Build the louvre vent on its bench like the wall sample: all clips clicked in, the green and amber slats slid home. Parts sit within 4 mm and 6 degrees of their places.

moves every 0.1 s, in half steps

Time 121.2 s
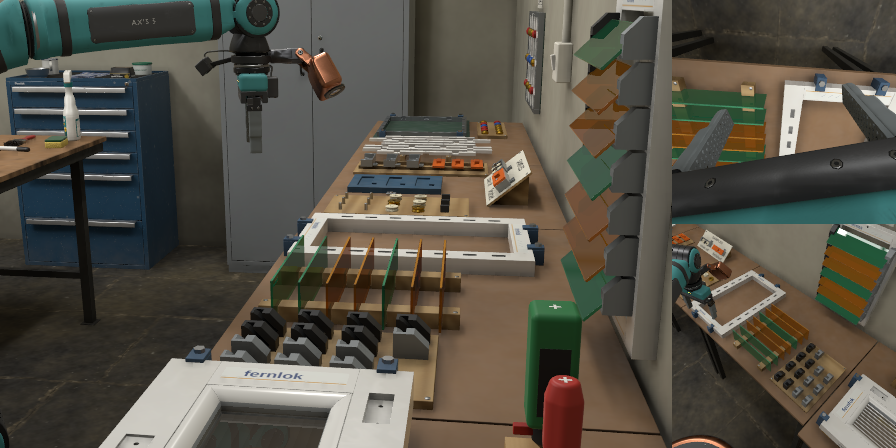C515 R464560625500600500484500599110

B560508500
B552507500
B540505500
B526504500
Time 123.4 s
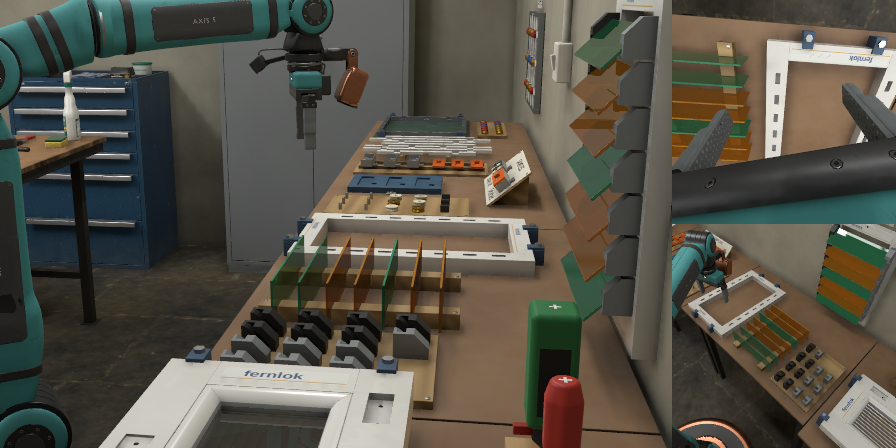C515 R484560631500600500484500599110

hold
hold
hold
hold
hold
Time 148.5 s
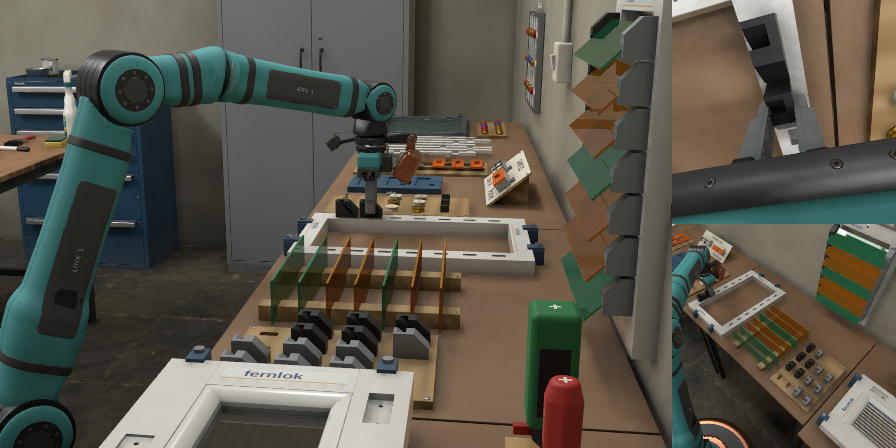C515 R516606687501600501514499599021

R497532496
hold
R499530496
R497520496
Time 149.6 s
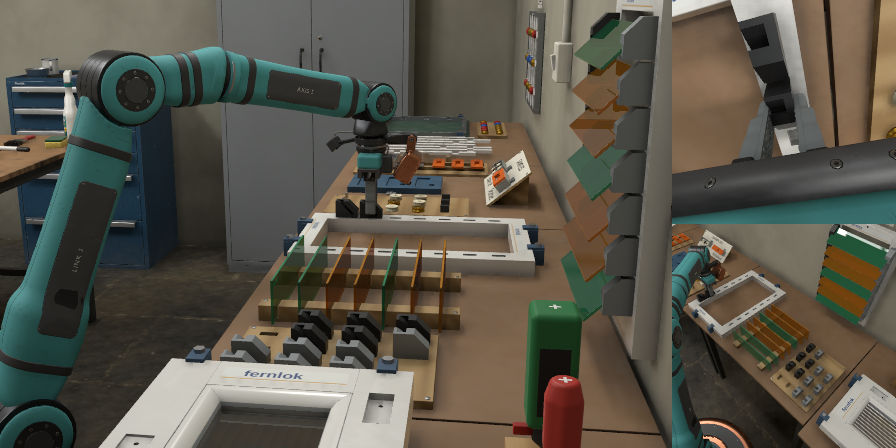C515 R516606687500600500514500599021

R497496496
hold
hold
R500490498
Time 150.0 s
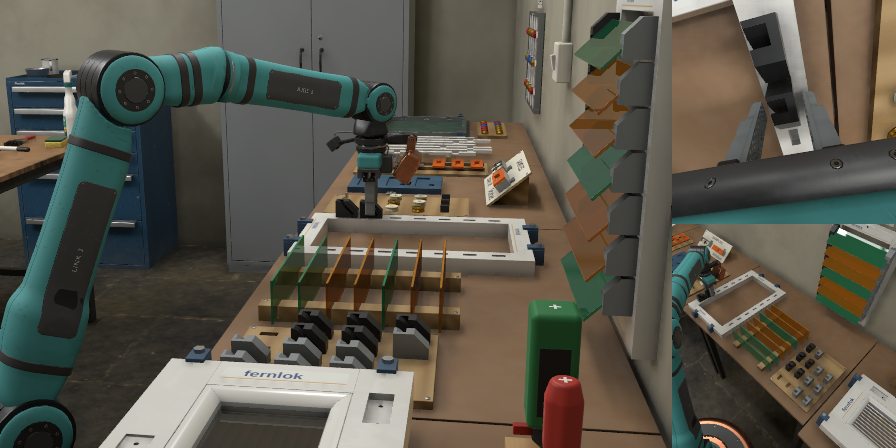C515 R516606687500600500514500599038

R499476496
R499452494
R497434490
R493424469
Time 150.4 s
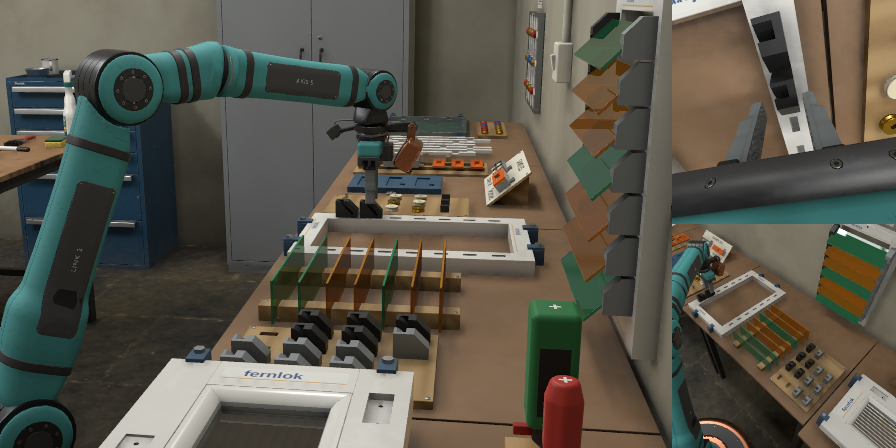C515 R516598686500600500514500599038

R488432443
R483452409
R479476386
R477490370
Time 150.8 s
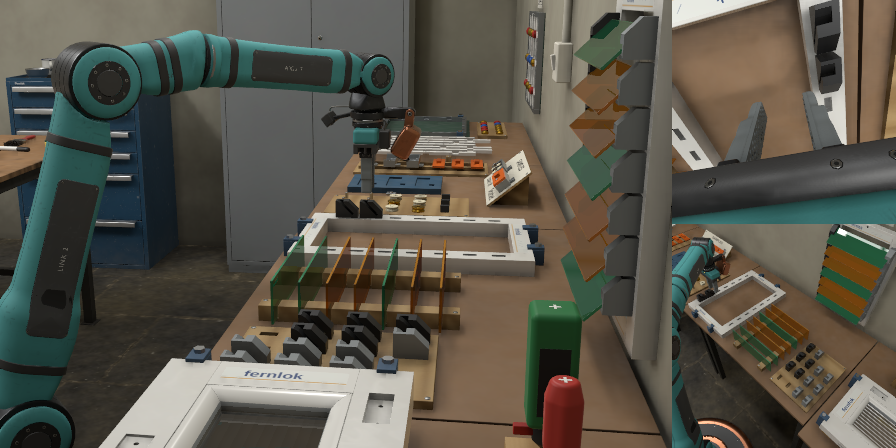C515 R513591670500600501514499599038

R477496366
R477498368
R477498368
R479498368
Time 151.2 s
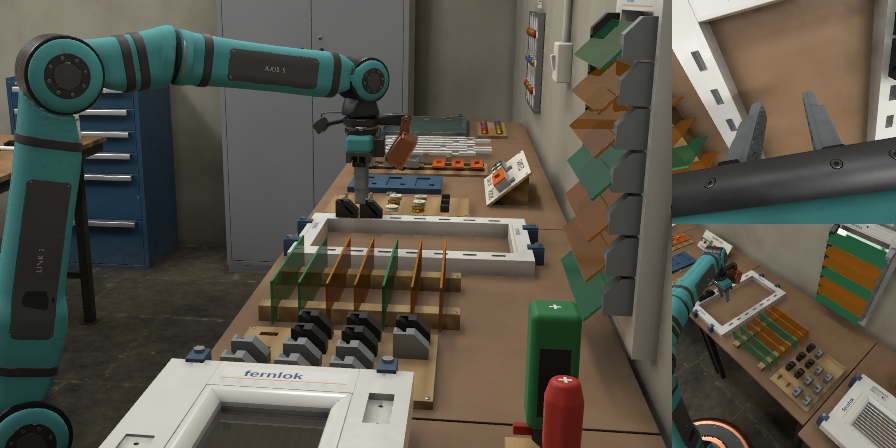C515 R509591647500600501514499599038

R477496366
R477496366
R477496368
R477498368
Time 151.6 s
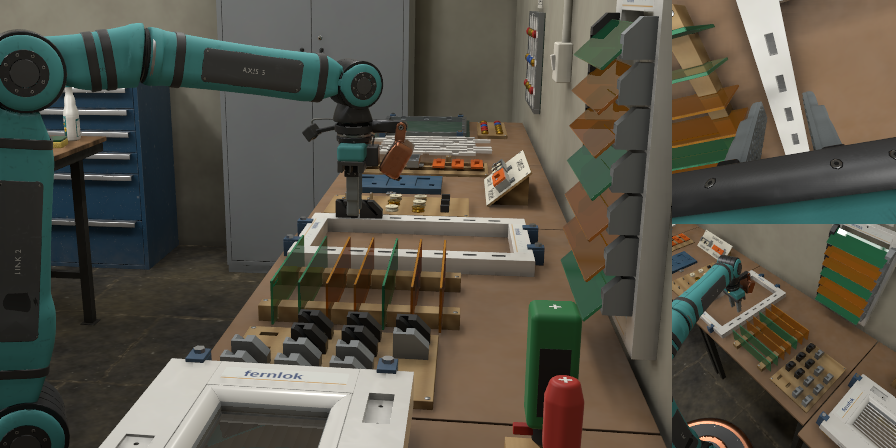C515 R505591624500600501514499599038

R477498368
R477498368
R477496368
R477496368
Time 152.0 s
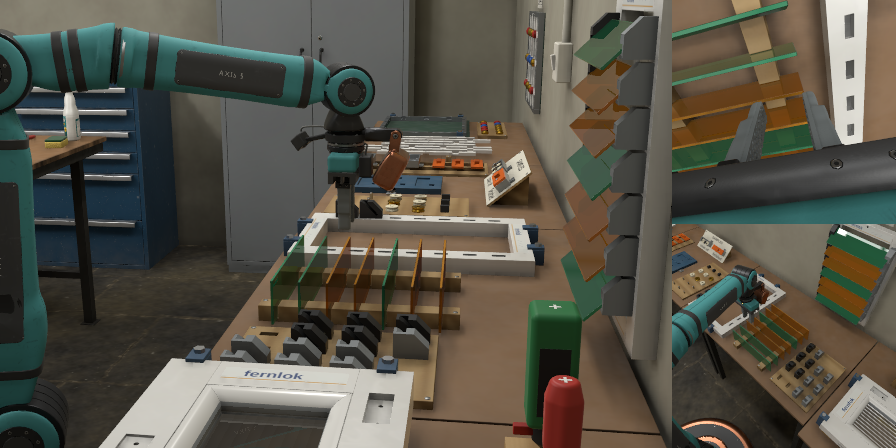C515 R501591600500600501514499599038

R479498368
R479498368
R479498368
R477498368
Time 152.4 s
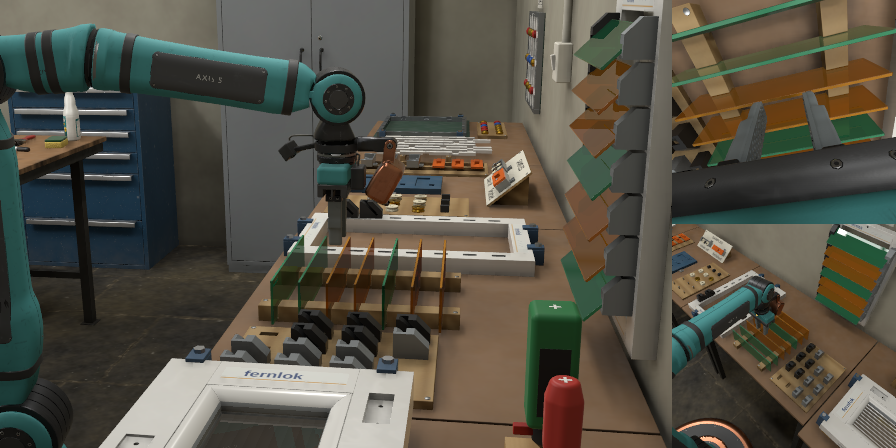C515 R498591580500600501514499599038

R477496368
R477498368
R477498368
R477498370
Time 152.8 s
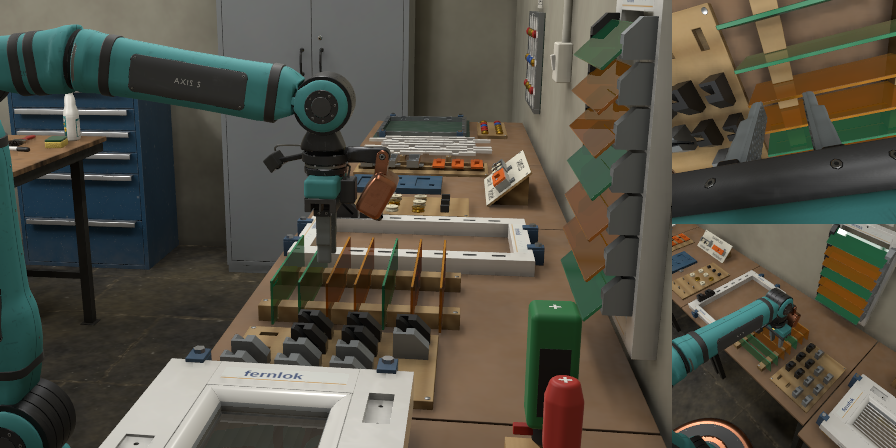C515 R494591554500600501514499599038

R480500374
R482510391
R486524413
R490534447
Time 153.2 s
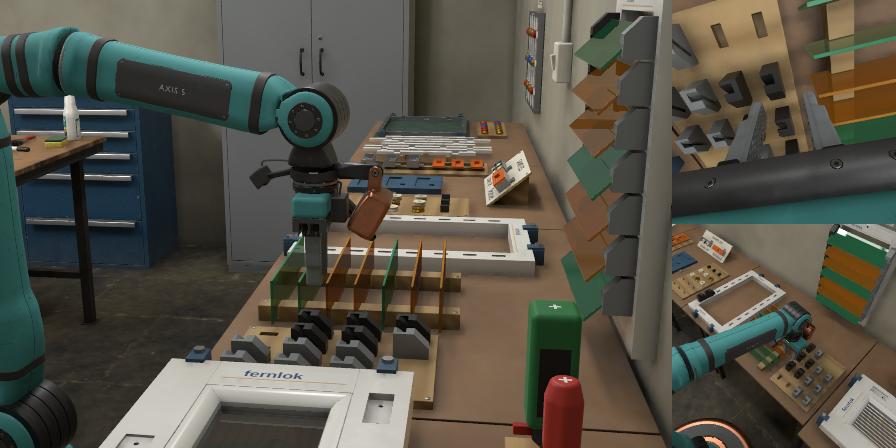C515 R491594535500600501514499599038

R496536472
R497526490
R498512498498500500500
hold
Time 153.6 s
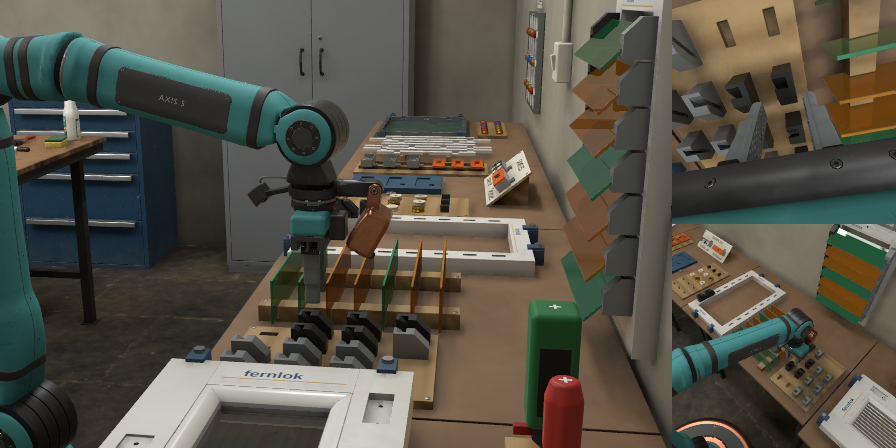C515 R490598533500600500514500599038

hold
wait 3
R498498502
R499498504
hold
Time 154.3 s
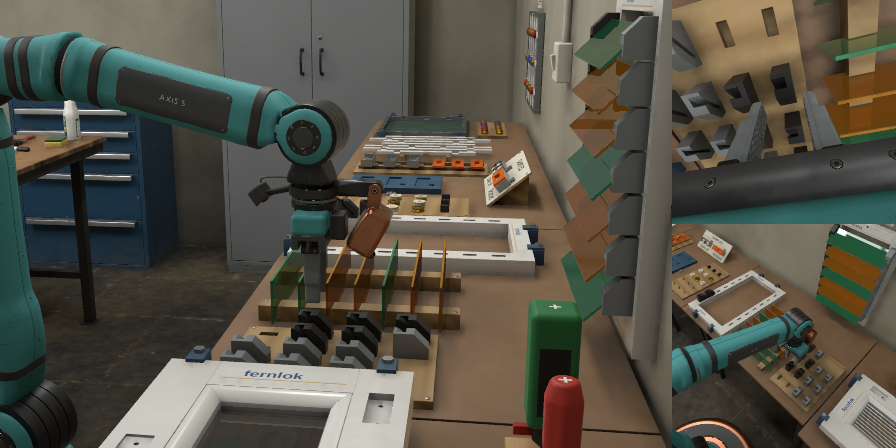C515 R490598533500600500514500599038

hold
hold
R498512500
R498526502
R498544502
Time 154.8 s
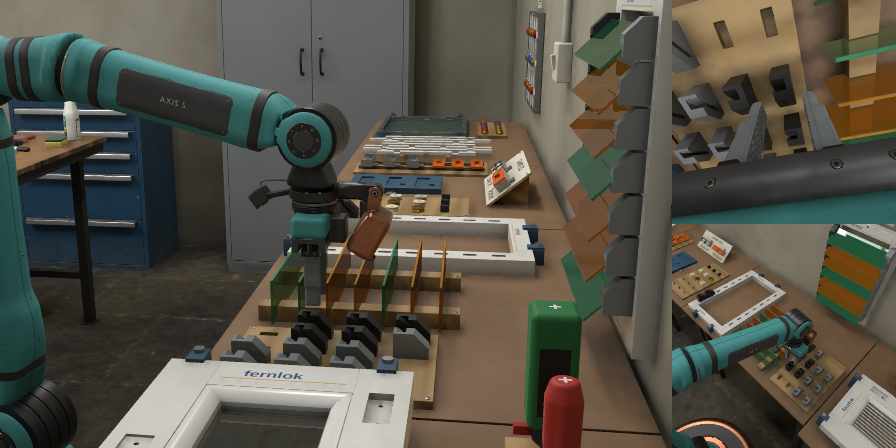C515 R491600534500600500514500599038

R498552502
R498550500
R498542500
R498524500
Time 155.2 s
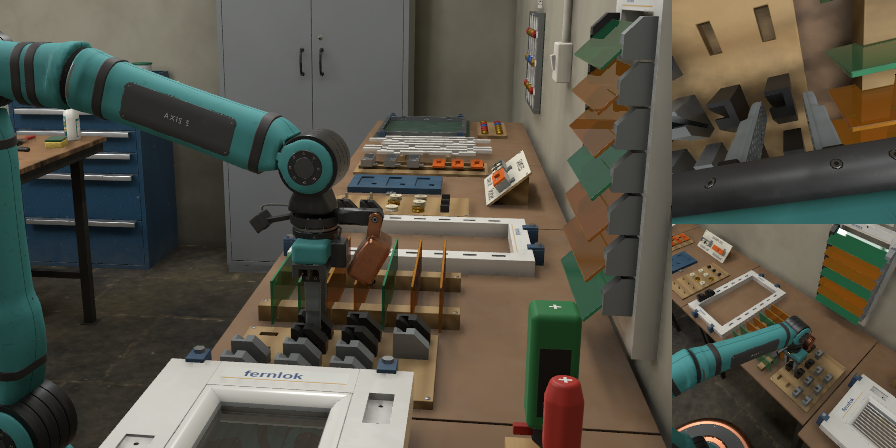C515 R491609534500600500514500599038

hold
hold
R496498503500500500462
hold
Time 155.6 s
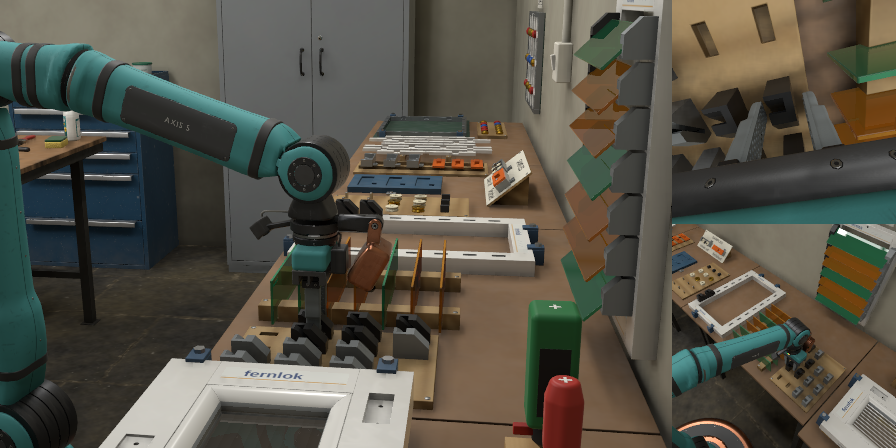C515 R491611534500600500514500599036

hold
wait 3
R498496500
R498488500
R498476500
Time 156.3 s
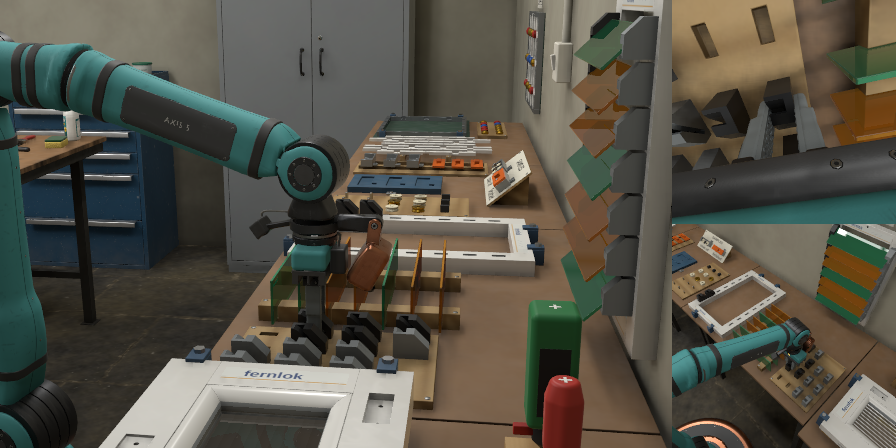C515 R490610534500600500514500599021

R498452500
R500430502
R501404508
R503394522
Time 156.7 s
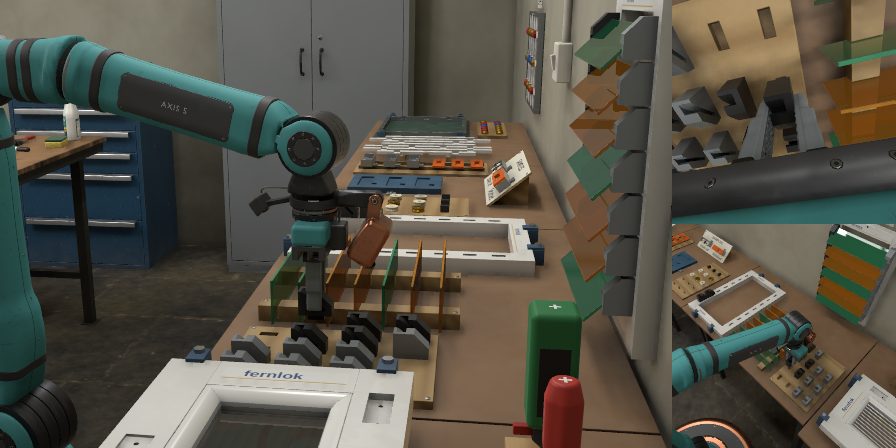C515 R491602534500600500514500599021

R511404549
R518430580
R526462607
R528482623
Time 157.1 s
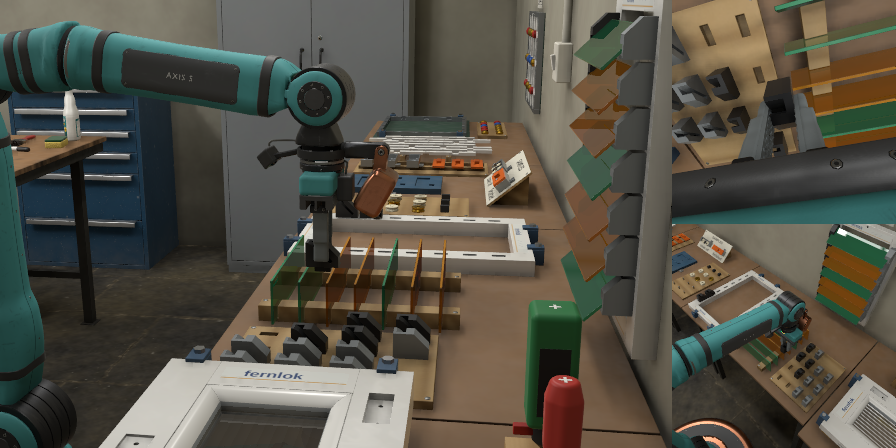C515 R494586546500600500514500599021

R529494629
R531498631
R531500631
R531500631
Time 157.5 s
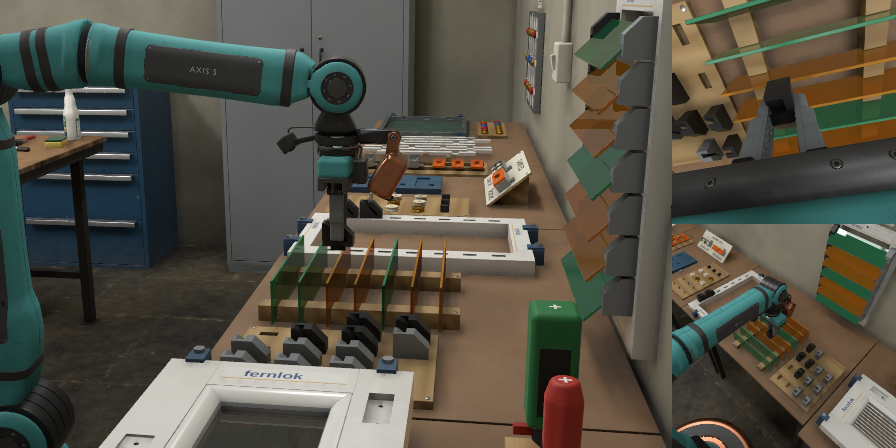C515 R499586569500600499514501599021

R531500631
R531500631
R531500631
R531500631
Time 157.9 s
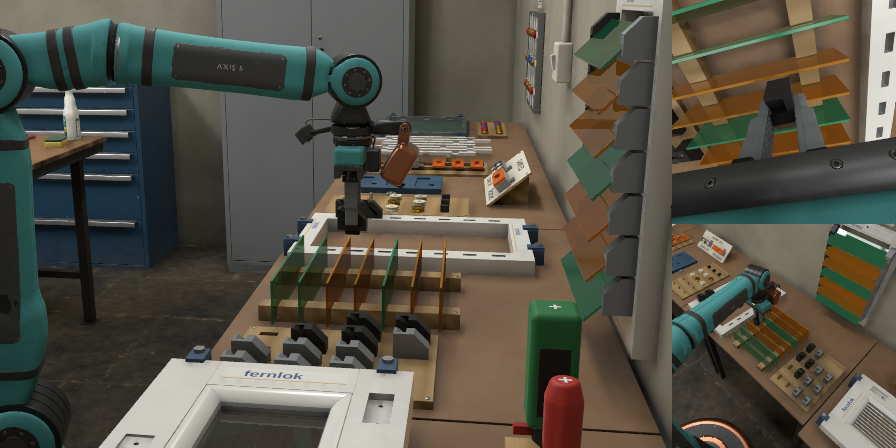C515 R504586589500600499514501599021

R531498631
R531500631
R531500631
R531500629
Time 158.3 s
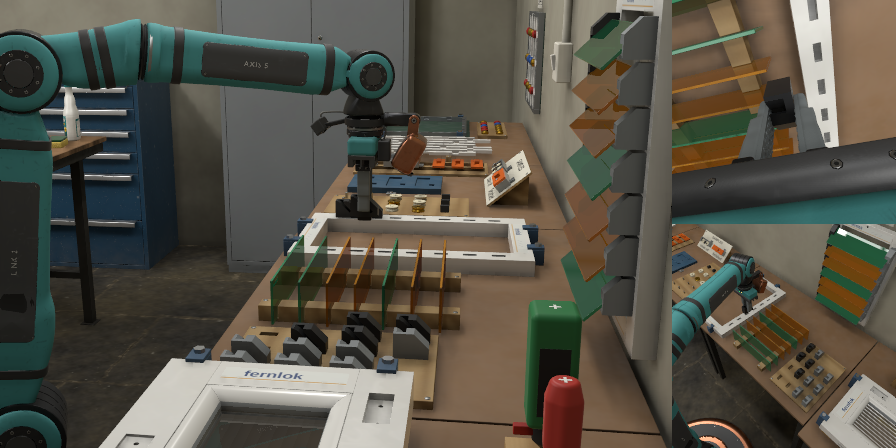C515 R511586615500600499514501599021

R533500629
R533498629
R531498631
R531498629
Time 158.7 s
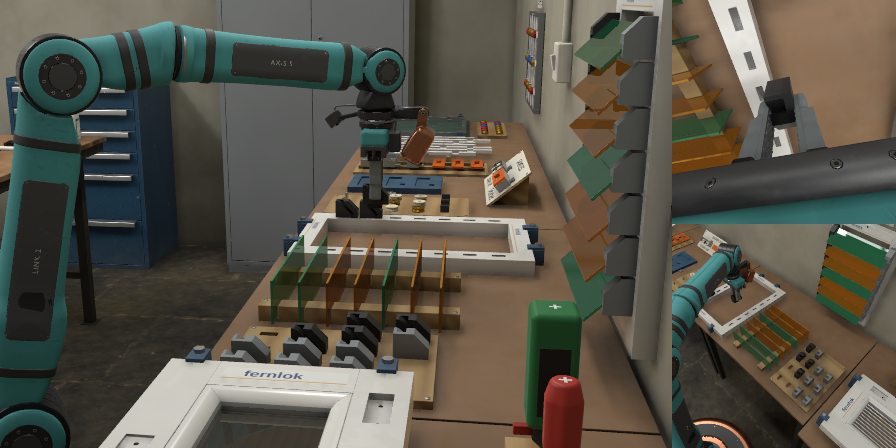C515 R517586638500600499514501599021

R531500629
R530500627
R530498627
R530498627
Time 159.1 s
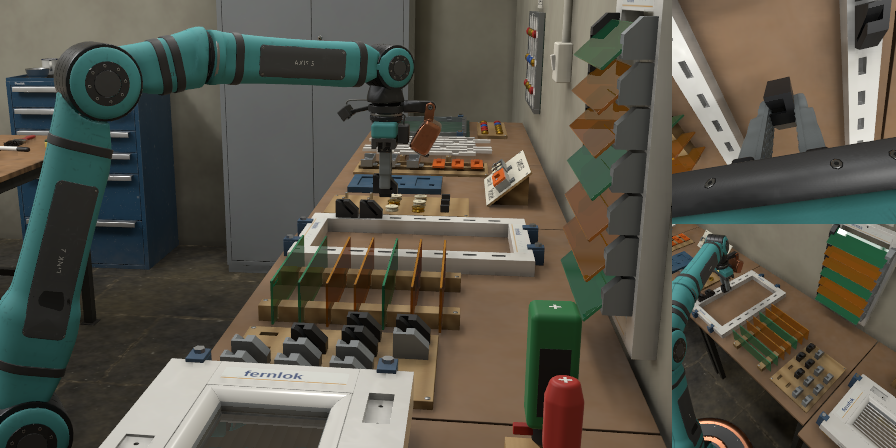C515 R522586661500600499514501599021

R530506623
R529520615
R521544590
R515564561
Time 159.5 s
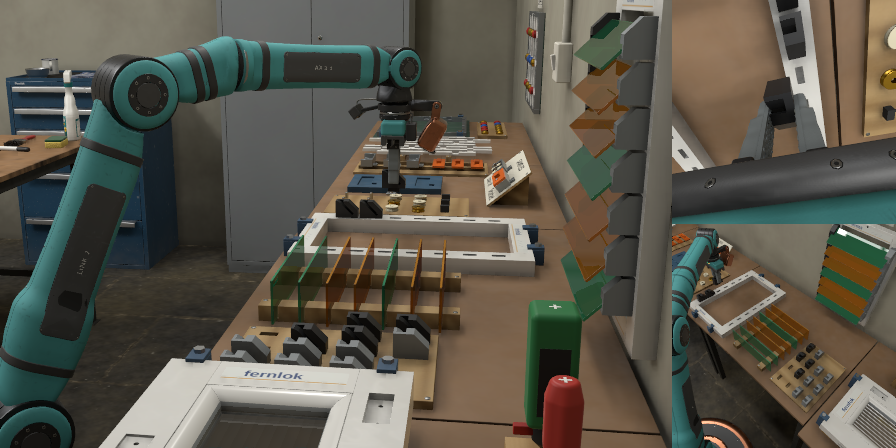C515 R528589682500600499514501599021

R506564529
R501550510
R498526500
hold
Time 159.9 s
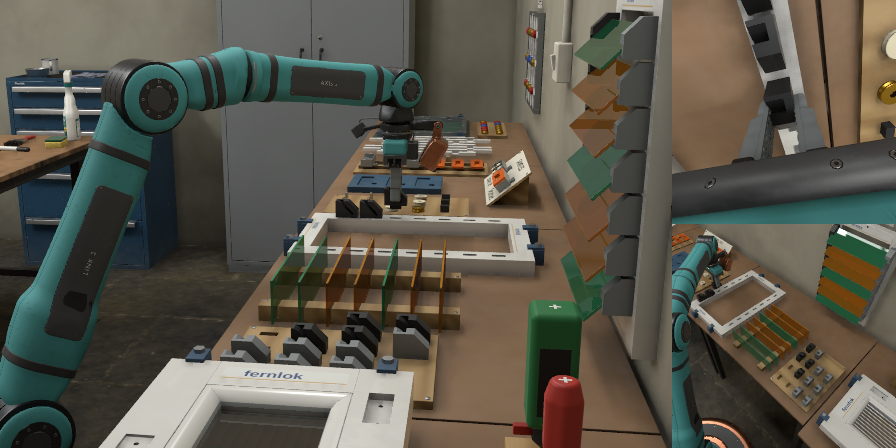C515 R529600686500600500514500599021

hold
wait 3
R499496496
R499496494
hold
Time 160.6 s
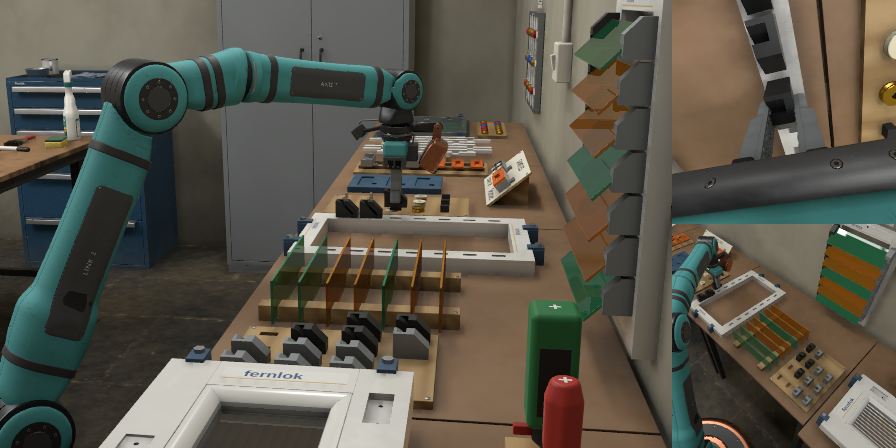C515 R529600686500600500514500599021

hold
hold
R497508496
R497516496
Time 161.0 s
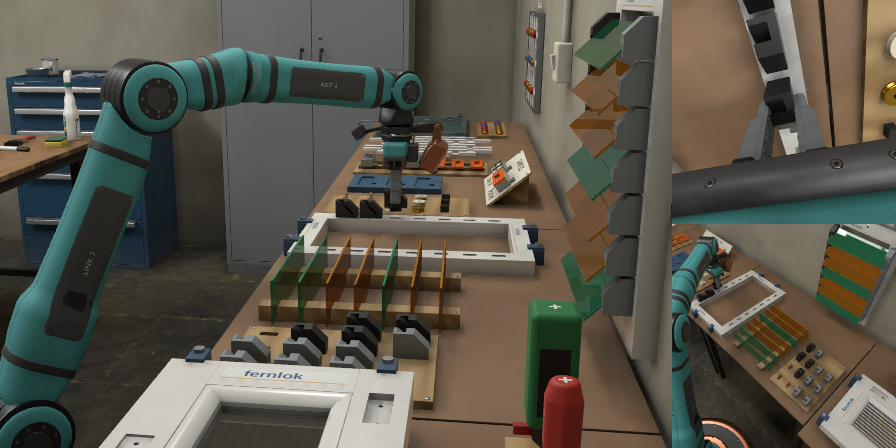C515 R529601685500600500514500599021

R497522496
R497522496
R498522498
R498522498
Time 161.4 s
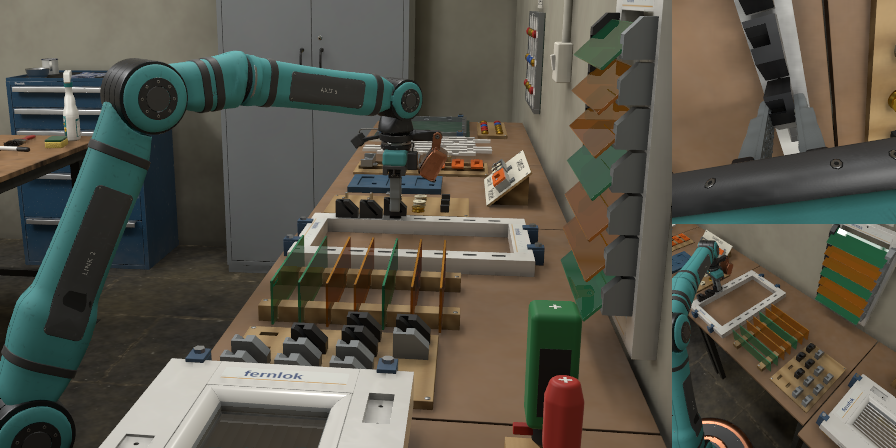C515 R528605685500600500514500599021

R499524496
R497522496
R497524496
R497530496
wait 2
R497520496
R497510496
R497500496
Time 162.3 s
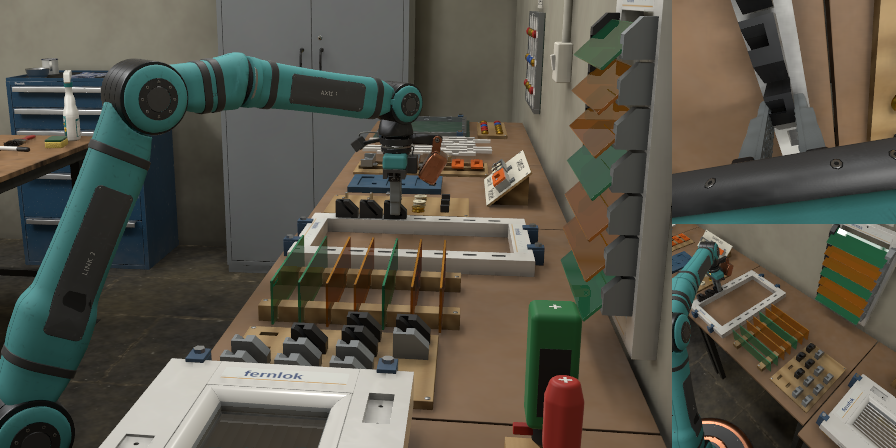C515 R528606685500600500514500599021

R497492496
R497490496
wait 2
R497494496500500498517
R497496496
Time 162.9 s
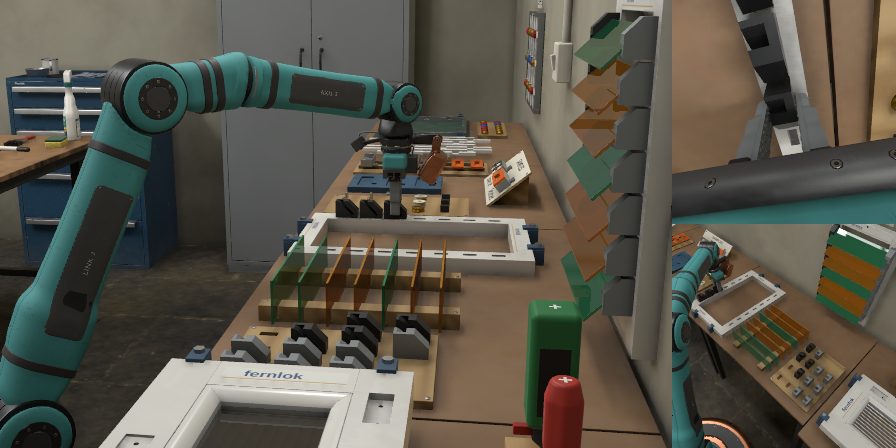C515 R528606685500600500514500599035

R497498496
R500498498
R500490498
R498474498
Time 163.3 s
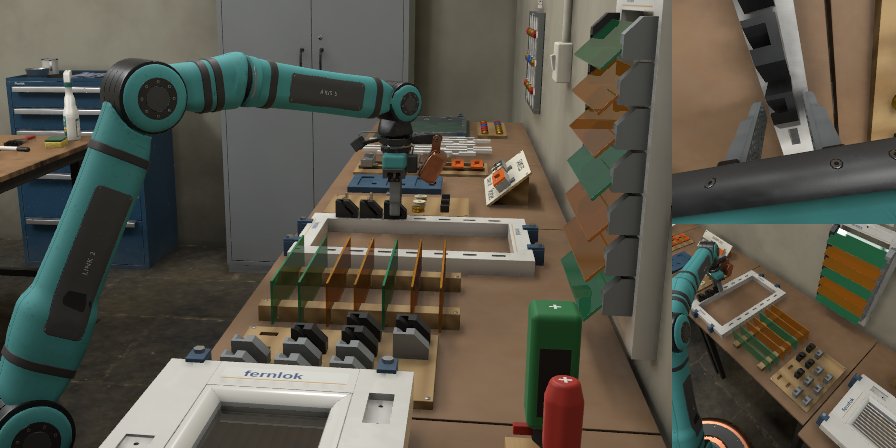C515 R529606685501600500514500599038

R497452496
R497432490
R491426467
R485432439
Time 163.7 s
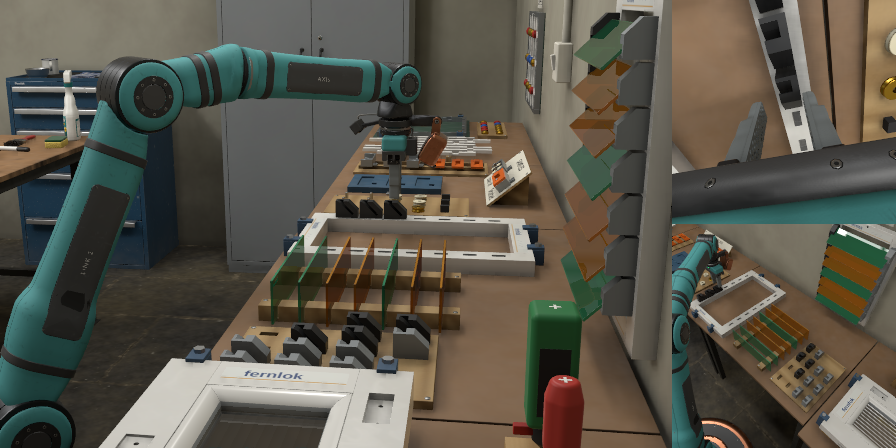C515 R528595682501600500514500599038

R476454406
R471476385
R467492371
R467496367
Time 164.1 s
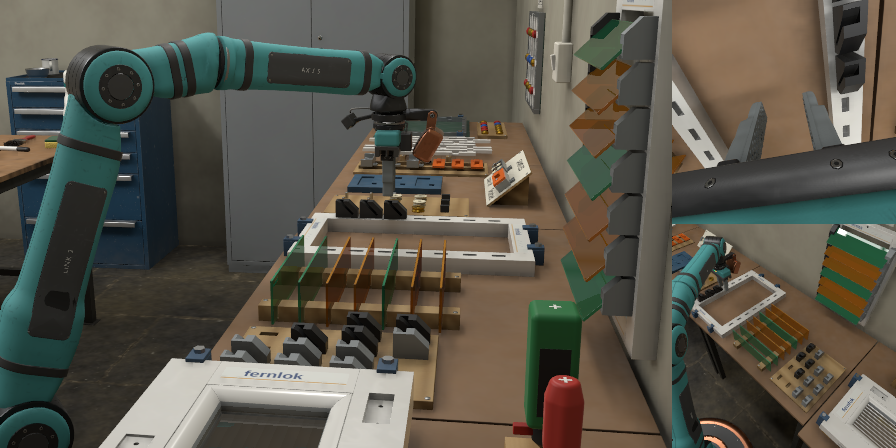C515 R523591663501600500514499599038

R467496367
R467496369
R467496369
R467498369
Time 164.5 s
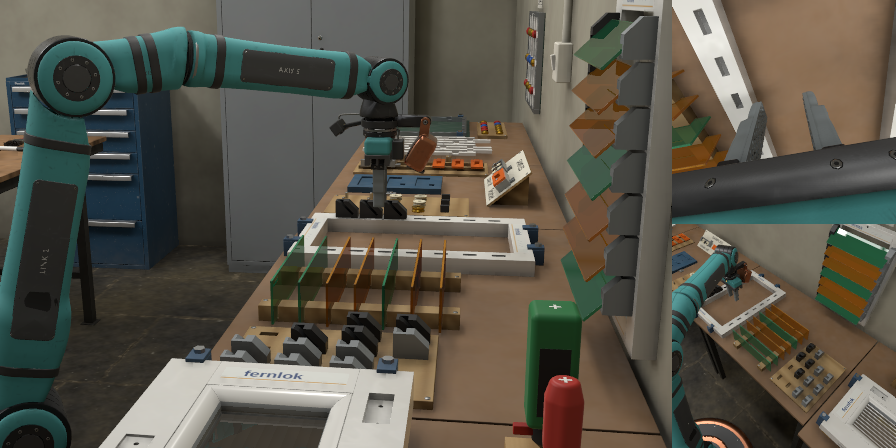C515 R517591640501600501514499599038

R467498367
R467498367
R467496367
R467496369
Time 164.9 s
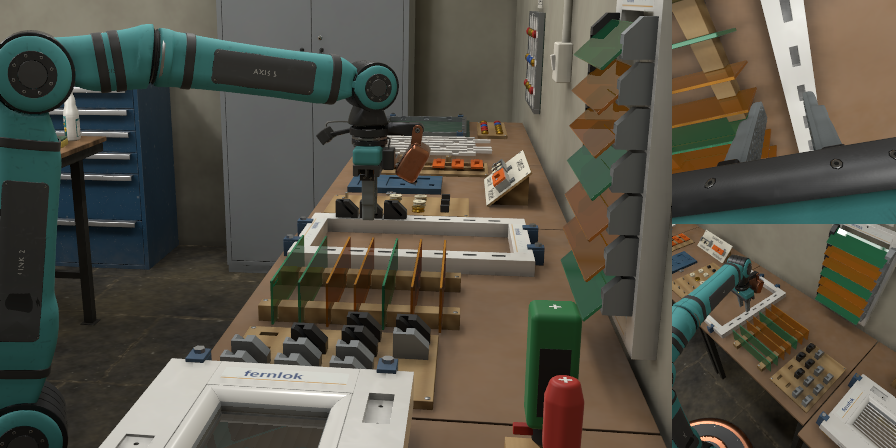C515 R512591616501600501514499599038

R467496369498500500500
R467498369
R467498369
R467498369
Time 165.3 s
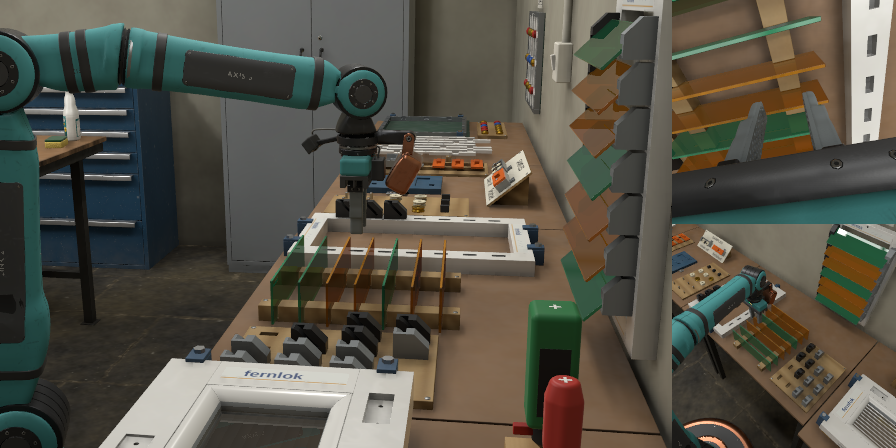C515 R506591593500600501514499599038

R467496369
R467496369
R467498369
R467498369
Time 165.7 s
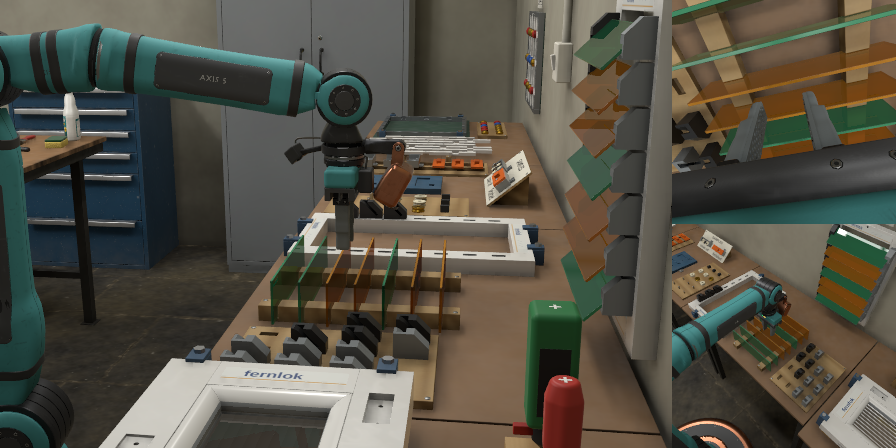C515 R500591570500600501514499599038

R469498369
R469496369
R469496369
R467498369
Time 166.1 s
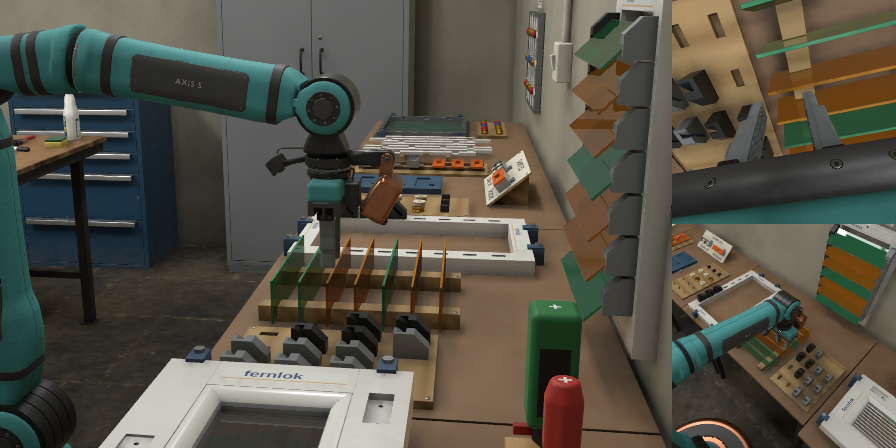C515 R495591547501600501514499599038

R467498369
R470500373
R474512391
R479526412
